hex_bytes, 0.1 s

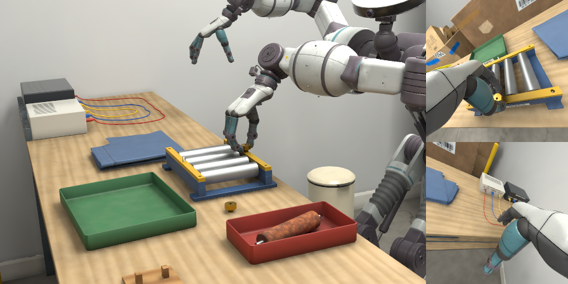R -17 341 2270, 1 100 0, -100 1 10, 119, tips 21 -14 152, 30 130 154, 6 130 155. L 66 485 1600, 0 100 -1, 78 0 62, 31, tips 26 -31 154, 34 -81 154, 9 -83 154. Base. Camera 575, -1 29 96, 100 4 0

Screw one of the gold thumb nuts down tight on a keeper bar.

8008008008008008000008008008008008008008008008007F084B805800800800C378008008008027F28018008008007FE802804
